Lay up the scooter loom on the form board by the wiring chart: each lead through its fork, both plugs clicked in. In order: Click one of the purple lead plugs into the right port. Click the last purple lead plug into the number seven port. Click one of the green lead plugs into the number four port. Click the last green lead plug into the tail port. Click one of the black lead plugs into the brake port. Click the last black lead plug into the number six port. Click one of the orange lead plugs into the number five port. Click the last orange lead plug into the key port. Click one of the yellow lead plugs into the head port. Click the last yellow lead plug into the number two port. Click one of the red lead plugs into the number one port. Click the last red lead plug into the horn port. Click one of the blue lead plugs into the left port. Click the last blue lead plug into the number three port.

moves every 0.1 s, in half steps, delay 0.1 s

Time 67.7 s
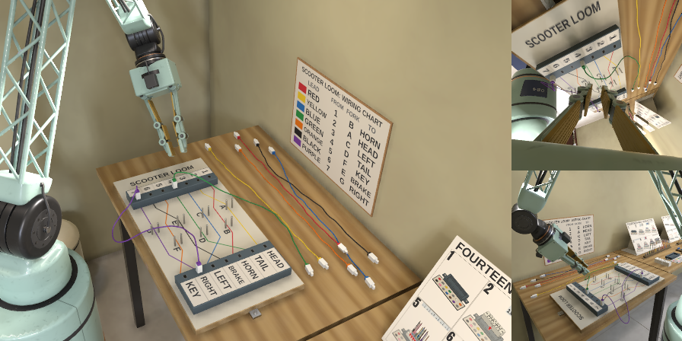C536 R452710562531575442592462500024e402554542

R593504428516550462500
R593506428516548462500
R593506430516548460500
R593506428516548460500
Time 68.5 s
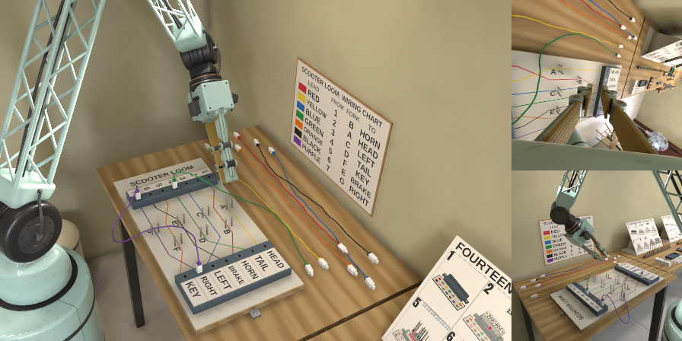C536 R490712533526576440536435433024e424553528

R591506429516546460500
R593506428515546458500
R591508431514546460500
R591508431514546460500
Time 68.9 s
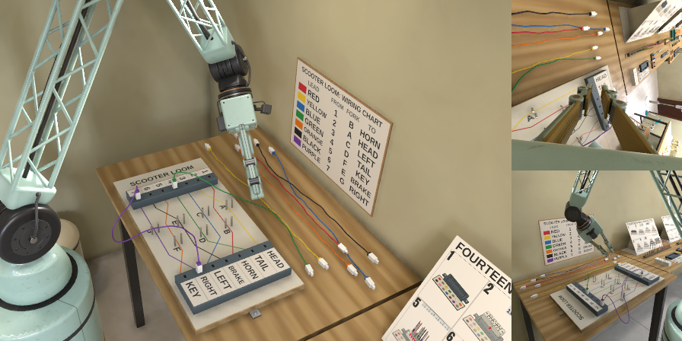C536 R510713518525576440491440420024e436554521

R593508430513546458500
R591514431515550456500
R590528433516554453500
R579546440516556451503
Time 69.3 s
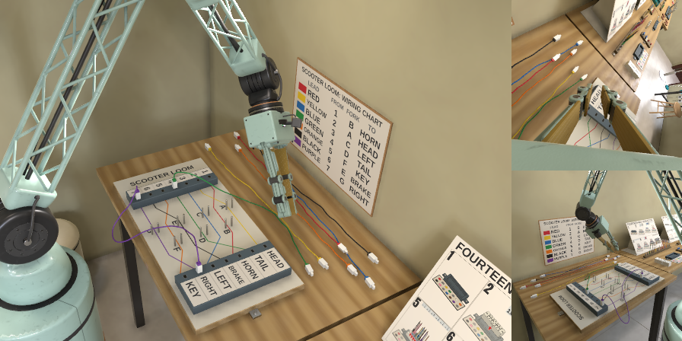C536 R529715504523576440447458427024e448557514

R561564454516554451500
R544576468514550454500
R526576480510542463500
R512566491508530472500
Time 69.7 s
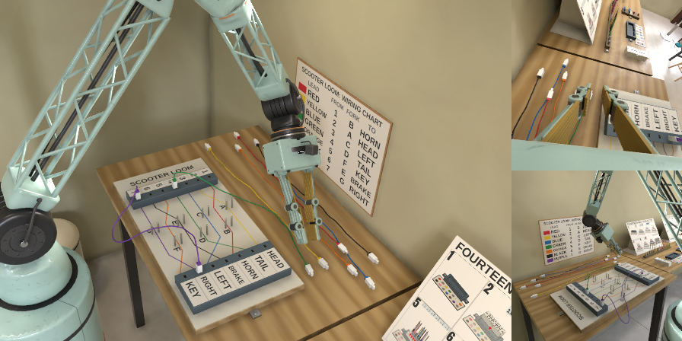C536 R541729495522576439413487453027e463565513

R505548497506518480500
R500526498505510487500
R500512500
hold
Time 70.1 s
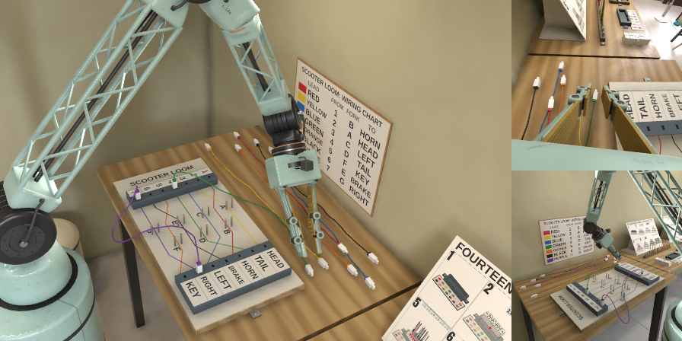C536 R542737494523575438406500465027e470572516

hold
hold
R500508500496500499500
R500516500491502498500
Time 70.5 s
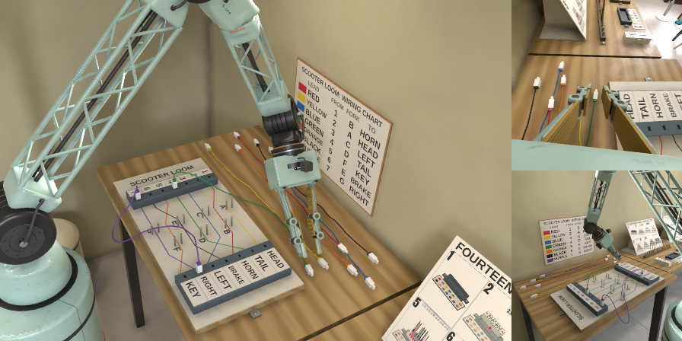C536 R542737494523575439406500465027e470572516

R500528500487502495500
R500530498484502493500
R500534500487502497500
R500530500491502498500
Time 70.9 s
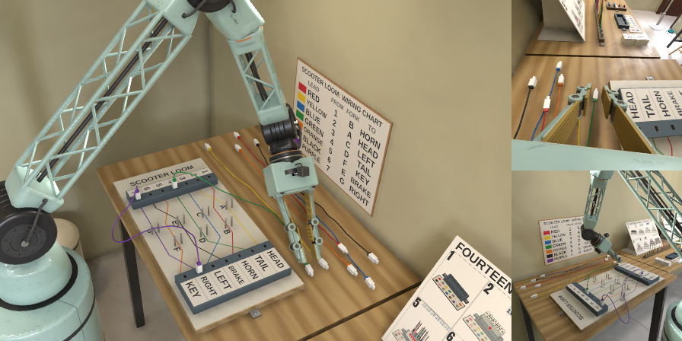C536 R542743494525569432406500466027e475578522

R500526500
R500522500
R500512500
hold
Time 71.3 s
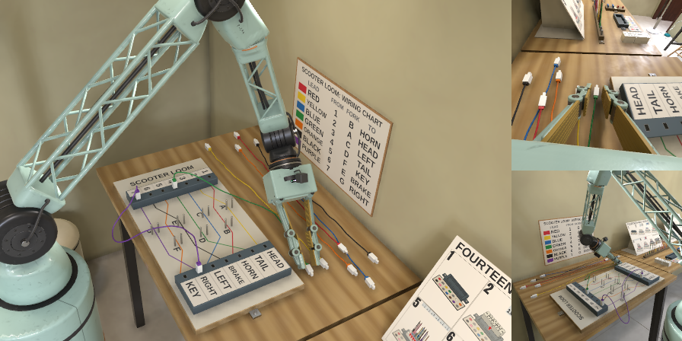C536 R542748493524567430406500467027e479584527

hold
R500500500502500502473
hold
R500500500500500500500
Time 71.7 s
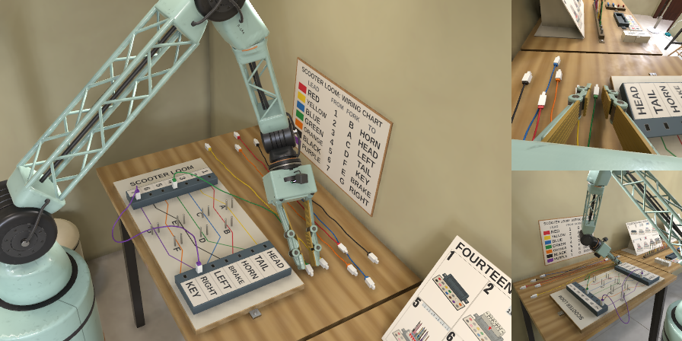C536 R542748494524567430406500467022e479584526

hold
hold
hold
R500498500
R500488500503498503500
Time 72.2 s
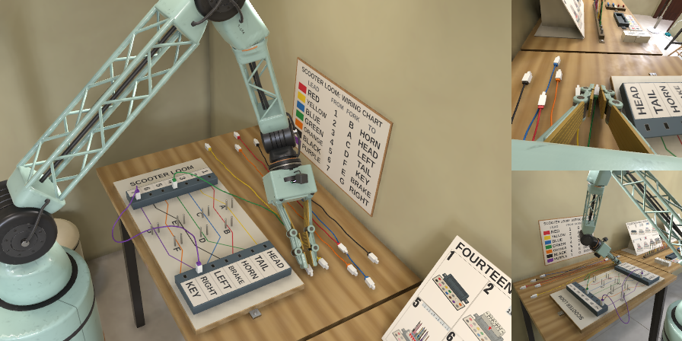C536 R542749494524567430406500467012e479584526

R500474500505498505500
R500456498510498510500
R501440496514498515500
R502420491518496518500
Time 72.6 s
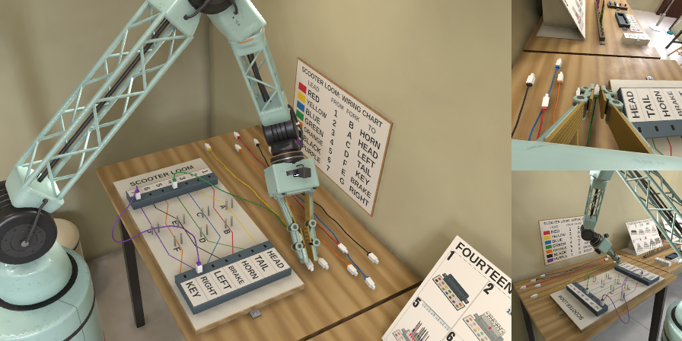C536 R542742493522571434406496465012e476579522

R502406491523496522500
R502394489526494523500
R501392487526494525500
R499390486526494525500
